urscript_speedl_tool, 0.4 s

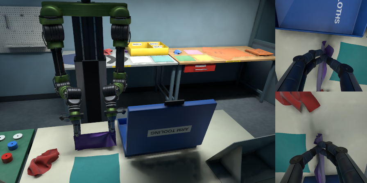R -325 755 955, 0 100 0, -23 0 97, 0, tips 0 -8 145, 12 2 147, -12 3 146. L -130 754 1002, 0 100 0, 22 0 -97, 0, tips 0 8 145, 12 -5 146, -12 -2 147. Base. Camera 864, 1 44 90, 100 -3 0

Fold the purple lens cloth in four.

speedl(in_tool([0.000, 0.071, 0.064, 0.00, 0.00, 0.00]), a=5) # right
rq_move(255) # right
set_thumb([0.000, 0.000, 0.000]) # right
set_index([0.000, 0.000, 0.000]) # right
set_middle([0.000, 0.000, 0.000]) # right
speedl(in_tool([0.001, -0.070, 0.063, 0.00, 0.00, 0.00]), a=5) # left
rq_move(254) # left
set_thumb([0.000, 0.000, 0.000]) # left
set_index([0.000, 0.000, 0.000]) # left
set_middle([0.000, 0.000, 0.000]) # left
set_base([0.000, 0.000, 0.000])
